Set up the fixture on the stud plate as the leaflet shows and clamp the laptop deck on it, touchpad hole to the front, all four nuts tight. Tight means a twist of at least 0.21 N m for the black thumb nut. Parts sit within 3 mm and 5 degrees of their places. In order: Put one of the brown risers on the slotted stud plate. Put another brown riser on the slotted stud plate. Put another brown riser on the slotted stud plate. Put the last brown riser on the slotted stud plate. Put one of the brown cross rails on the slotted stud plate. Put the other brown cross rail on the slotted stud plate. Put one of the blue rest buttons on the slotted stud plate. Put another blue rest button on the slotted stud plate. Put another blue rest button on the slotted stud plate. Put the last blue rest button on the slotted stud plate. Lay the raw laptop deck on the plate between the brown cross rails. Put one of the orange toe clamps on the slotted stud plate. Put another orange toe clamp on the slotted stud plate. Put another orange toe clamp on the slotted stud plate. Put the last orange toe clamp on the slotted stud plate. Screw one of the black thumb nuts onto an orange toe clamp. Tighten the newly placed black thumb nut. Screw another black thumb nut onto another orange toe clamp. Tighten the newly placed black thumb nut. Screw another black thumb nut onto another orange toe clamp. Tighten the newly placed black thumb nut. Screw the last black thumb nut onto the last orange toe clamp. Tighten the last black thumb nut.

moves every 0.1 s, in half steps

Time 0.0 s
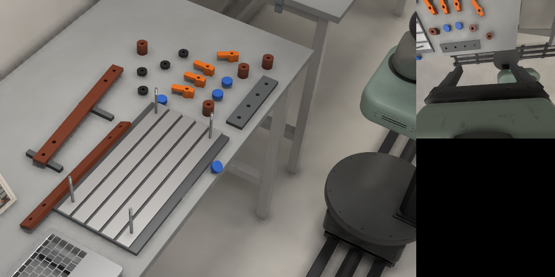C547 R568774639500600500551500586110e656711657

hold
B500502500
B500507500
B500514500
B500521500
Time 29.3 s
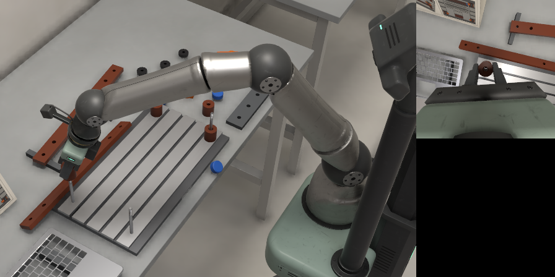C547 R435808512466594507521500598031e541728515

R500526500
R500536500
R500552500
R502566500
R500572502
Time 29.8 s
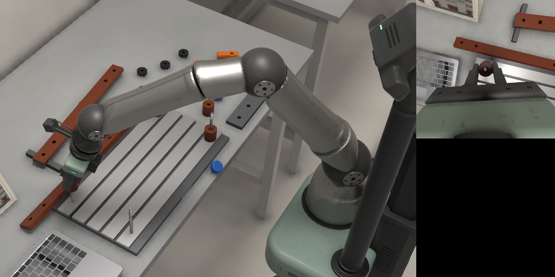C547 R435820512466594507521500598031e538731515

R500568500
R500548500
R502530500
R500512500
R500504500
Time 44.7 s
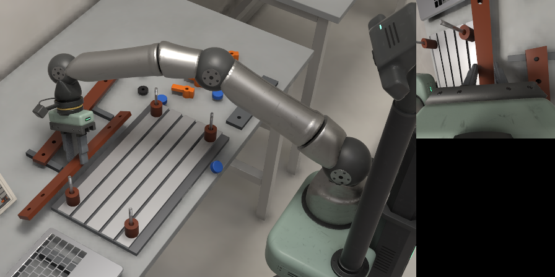C547 R436828536512587453419536547036e518760551

R525402517506500510500
R544418530510500519500
R560442540514500524500e598386496
R573466546517500529500e608392488
R573490546517500529500e606410488
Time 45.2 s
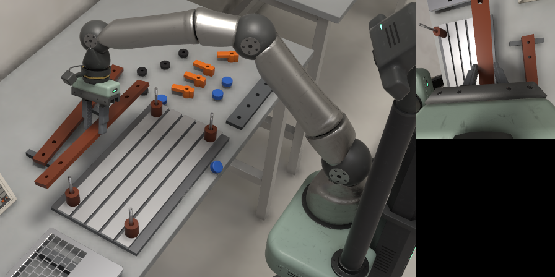C547 R449807545494593463415514550036e540733550

R558508538513500522500
R535516523509500513500
R516514510505500505500
hold
hold
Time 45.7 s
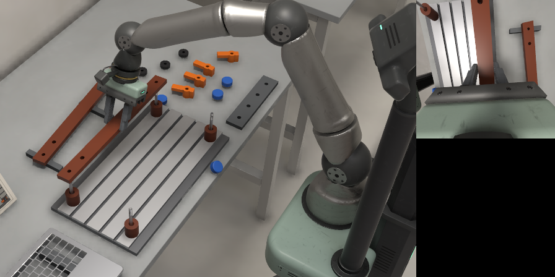C547 R458809550482594471414500551036e552725549

hold
hold
R498498500502500507500
R498496500505500512500
R500496500506500508500
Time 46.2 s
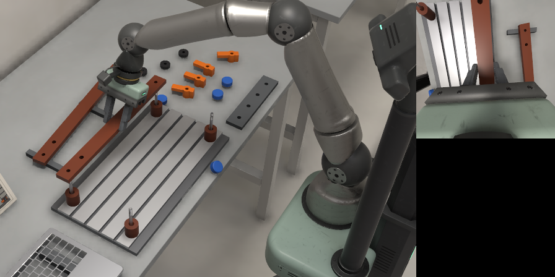C547 R458809550478594473414494551036e554723548

hold
hold
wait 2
R502500500
R502504499
R502508499500500502500
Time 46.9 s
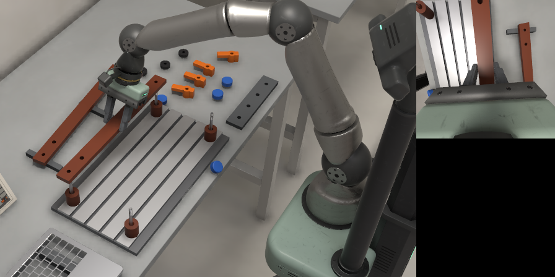C547 R458810550477594474414493551036e554723548

R500512500
R500514502
R500516500
hold
R500502500
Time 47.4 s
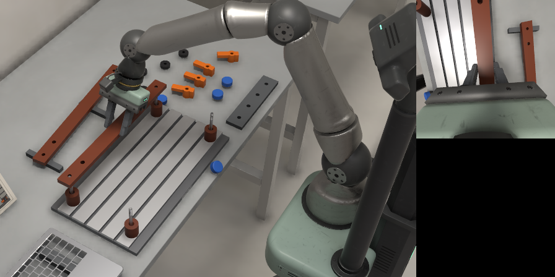C547 R458813550477594474414493550036e554724548

hold
hold
hold
R500510500
R500524500
R500540500
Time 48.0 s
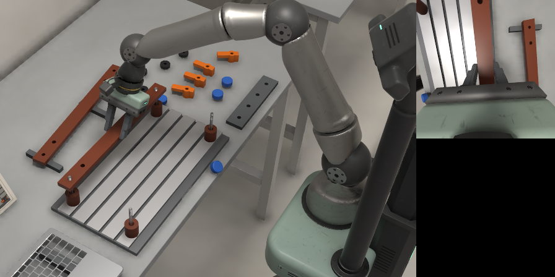C547 R458817550477594474414493550036e553724549

R502548500
R502542500
R500528500
R500512500
R500504500
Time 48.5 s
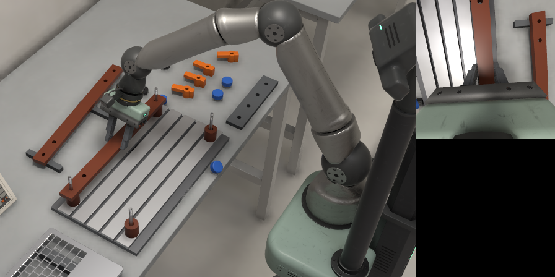C547 R458826550477594474414493551036e550727551

hold
hold
R500500500500500500516
hold
hold
hold
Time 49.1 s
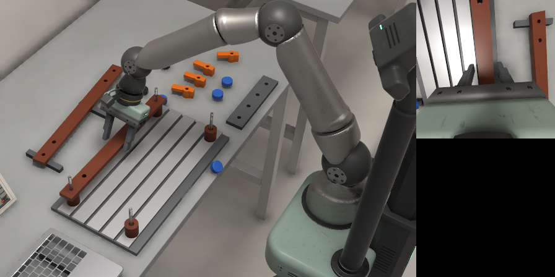C547 R458826550477594474414493551052e549727551

R502492500
R500476500
R488464515503500497500
R469460542510498494500
R455478565516496494500
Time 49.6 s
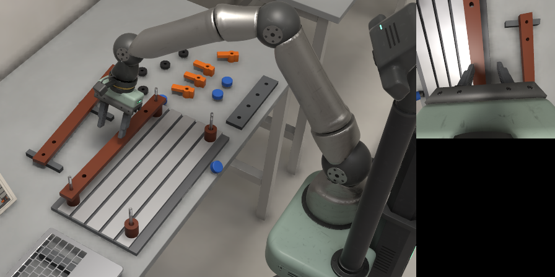C547 R454818557479595478413493549052e549727551

R445502579519494490500
R437522583519494490500
R437528585521494491500
R441528584521494491500
R440532580519496490500
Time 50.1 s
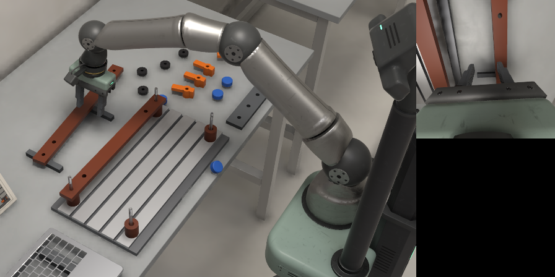C547 R439823577489599494410493543052e530745556

R450536568517496492500
R465538547514496495500
R483528527
R493512511
hold
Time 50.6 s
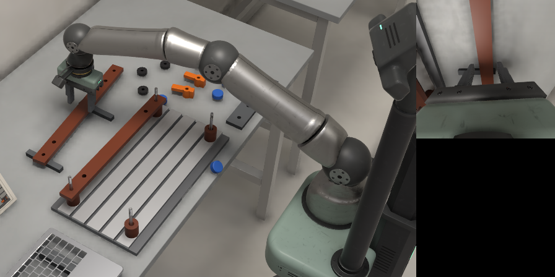C547 R431831589494600502409493541052e520761558

R498500500
hold
R500500500
hold
hold
hold
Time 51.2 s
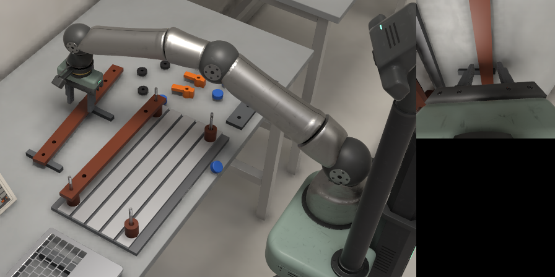C547 R431831589493600503409493541052e520761558

R500516500
R500532502
R498540501
R498540501
R498528500
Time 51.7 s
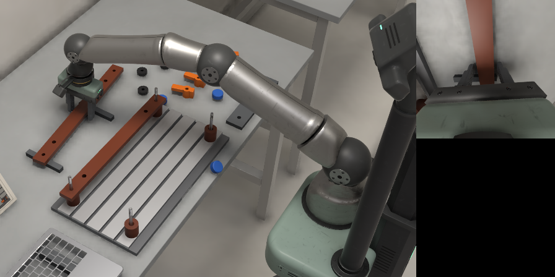C547 R430840589493600502409493541052e519764559

hold
hold
R500500500500500500478
hold
hold
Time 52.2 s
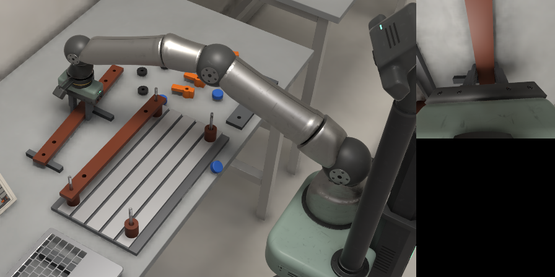C547 R430840589493600502409493541036e518764559

hold
R500496500
R500484500
R500466500500500500490
R502438499
R505412495
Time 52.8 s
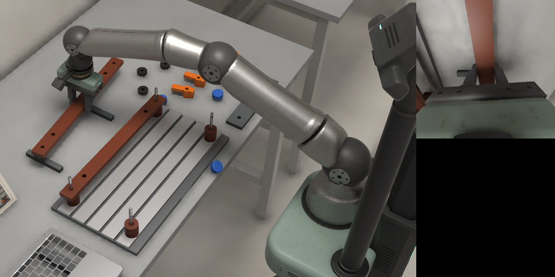C547 R431830589493600502409493541036e519762558

R514400487
R526406478500502498500
R545426460
R560448443499502498500
R571470433499504498500
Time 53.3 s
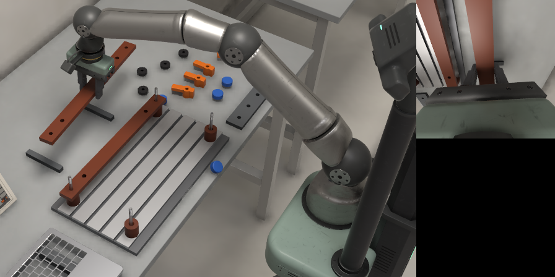C547 R442810578494600503410494542036e530744552

R576490431499504498500
R578496429499504498500
R578496429499504498500
R578498429499502496500
R577496431499502496500
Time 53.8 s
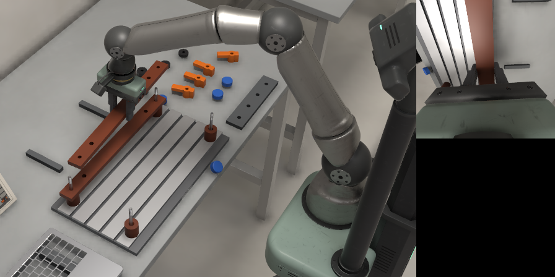C547 R464810559496600502411496545036e549725542

R576496431497504497500
R578496429497504497500
R578498429499504496500
R576498431
R575500432499502498500
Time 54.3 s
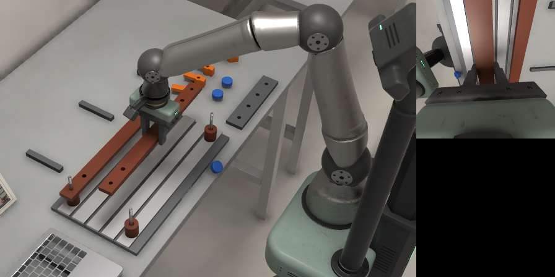C547 R483809541498600501413498548036e567715532

R572504436499504498500
R554514450
R530520471499502498500
R514514487
hold
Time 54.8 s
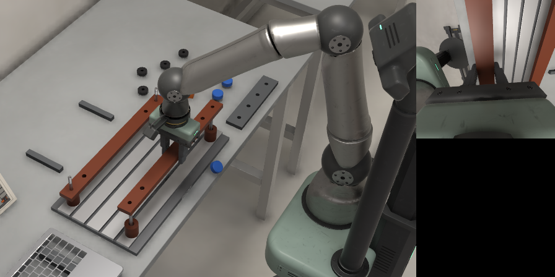C547 R496813529500600500414500551036e575712528

hold
hold
hold
R498500501502500507500
R498500501505498512500
hold
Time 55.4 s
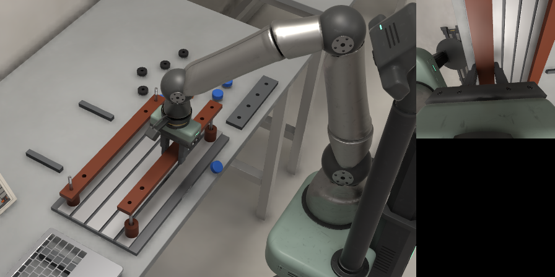C547 R495813530496600502414495550036e577711527

R500498500503500503500
hold
hold
hold
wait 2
R500500500
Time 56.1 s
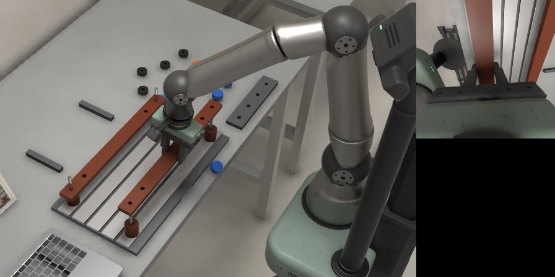C547 R495813530494600503414493550036e578711527

R502504500
R502510500
R500512500
R500514500
R500514500
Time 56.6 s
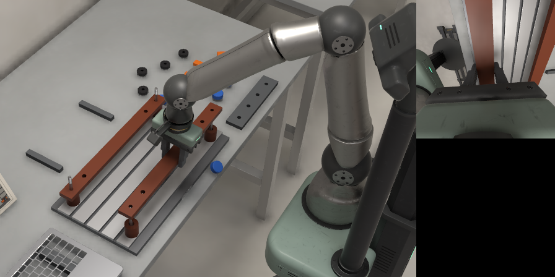C547 R495817530494600503414493550036e577712527

R500510500
hold
hold
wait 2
R500510500
R500524500
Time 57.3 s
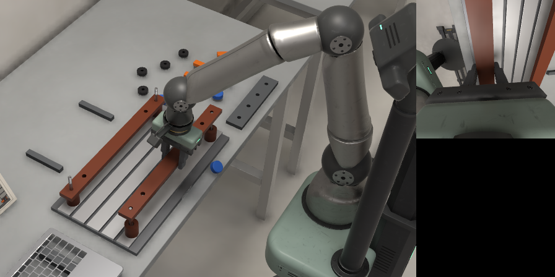C547 R495818530494600503414493550036e575712527

R500540500
R500548500
R500542500
R502528500
R502514499
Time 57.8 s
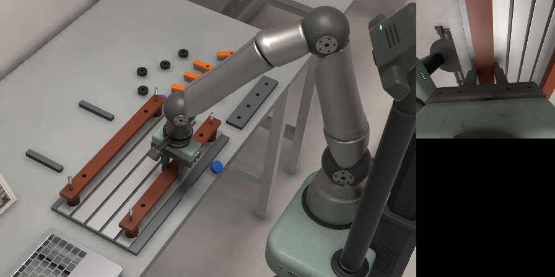C547 R495829530494600503414493550036e569714529

hold
R500500500
hold
hold
R500502500500500500516
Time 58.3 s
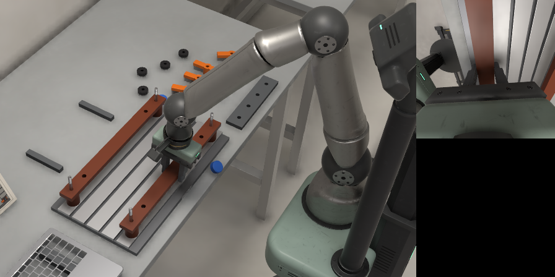C547 R495830530494600503414494550035e569714529

hold
R500500500
hold
R500492500
R500478500
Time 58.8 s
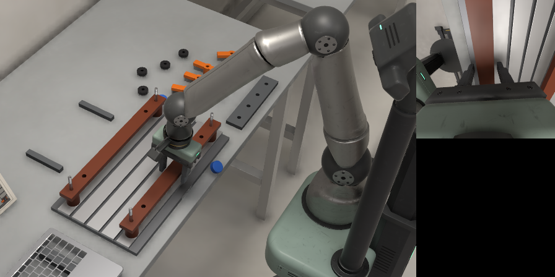C547 R495829530494600503414494550051e569714529

R501454504
R504428509500502500500
R508418525500510500500
R516422550498518500500
R522444574496524499500
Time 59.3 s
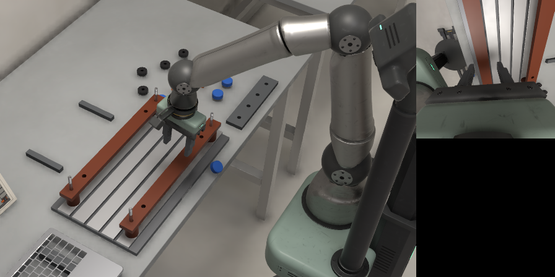C547 R498809538494600503419494558051e581711527

R531474588497528497500
R532494595499530498496
R532498599499532498500
R534500600499534498500
R532502599498534500500
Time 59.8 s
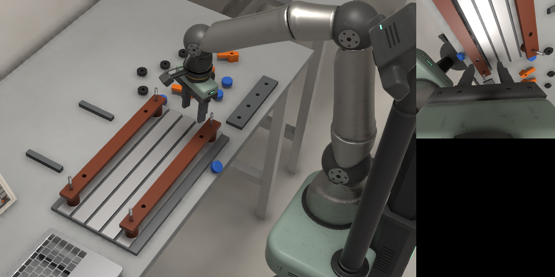C547 R507808565497600501440497580049e584710530

R532500599498532500500
R532500599499532498500
R533500597500532498500
R535500598500532498500
R535504598499532498500
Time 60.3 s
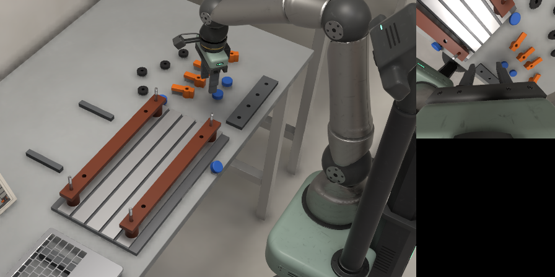C547 R516807589498600501465499594047e581712537

R533514597499532498500
R528532586500528498500
R522554568500522498500e461518540
R515570547500516498500
R509580529500510500500
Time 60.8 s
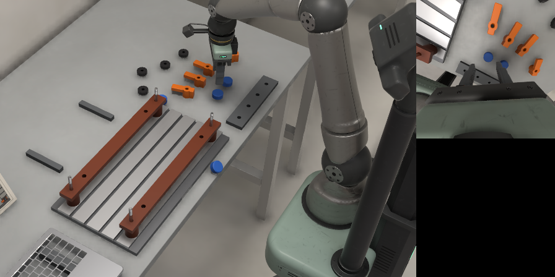C547 R523821611500600500489501599047e571716548

R506574516502506500500
R502560507502502500500
R502538500
R500516500
R498504500
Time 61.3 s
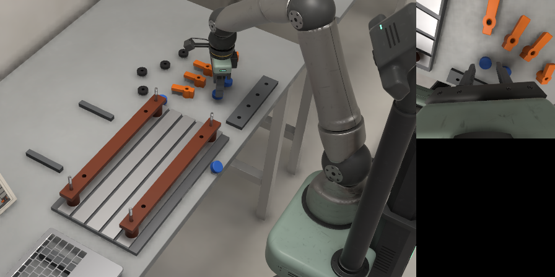C547 R524832613500600500491500600047e566720554

hold
R500500500
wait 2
R500510500
R500520498
R500526498
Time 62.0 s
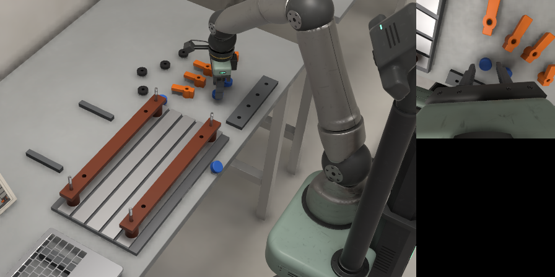C547 R524835612500600500491500600047e565720554

R502526500
R500516500
R500504500500500500478
R500500500
hold
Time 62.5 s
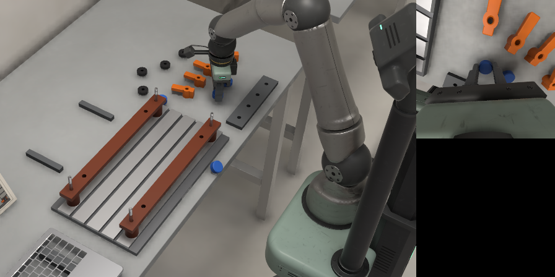C547 R524838612500600500491500600030e564721556

hold
R500498500500500500493
R500486500500500500504
R497466497
R487440486500496500500
R473424470500490500500
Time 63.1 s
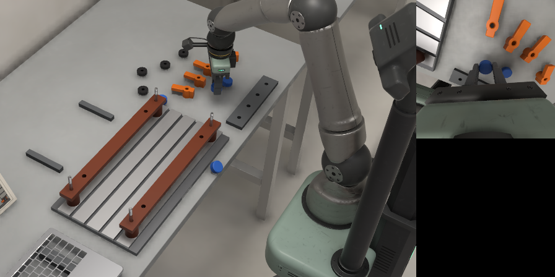C547 R522829610500600500489500599030e567719552

R449436442500482500500
R426462417500476500500
R415480406499472498500
R413490405498470500500
R413494405500472500500
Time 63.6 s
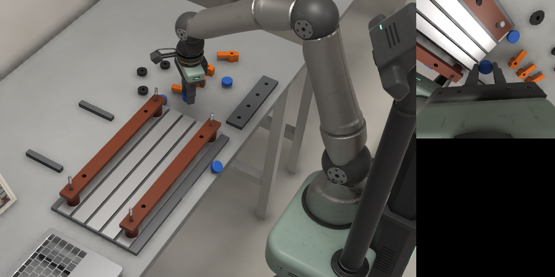C547 R500820587500600500465500594030e566717543

R413494403500472500500
R413494403500472502500
R415492406500470502500
R415492406500470500500
R413494405500472500500
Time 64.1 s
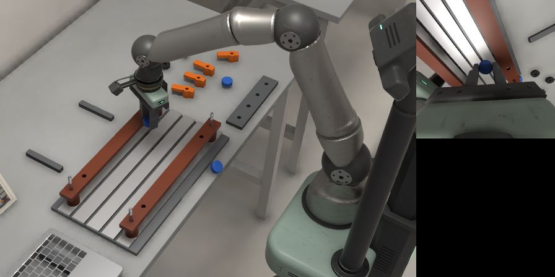C547 R476818560500600500440500580030e556720539

R413494403500472500500
R413492403500470502500e444528475
R413494405500472502500e441534473
R415494406500472500500
R420498409498472500500
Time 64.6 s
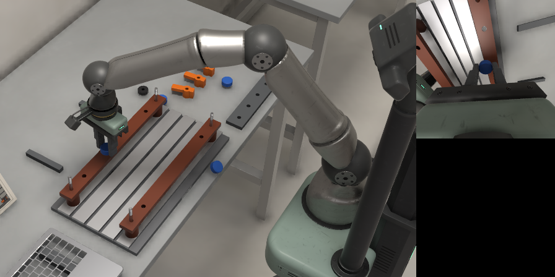C547 R454816537501600501422500563030e540729532

R426502417500476502500
R445512441500482502500
R466518464500488502500
R486514484
hold
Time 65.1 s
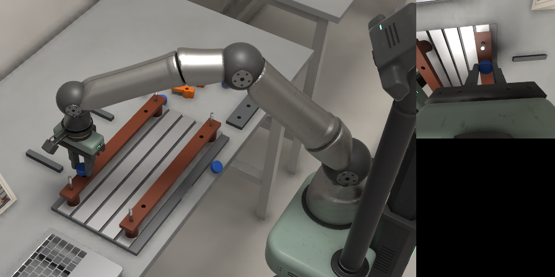C547 R442819522500600500414500550030e529738528

hold
R500500502
hold
hold
R501506502
R501510502
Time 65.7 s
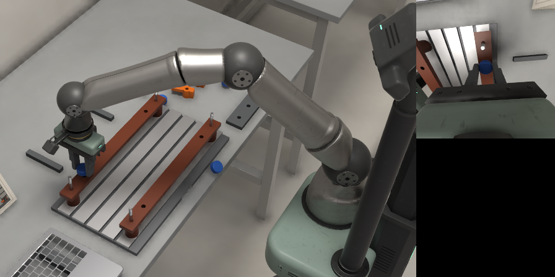C547 R442820522500600500414500551030e529738528

R500514500
R500516500
R500518500
R500516500
R500510500
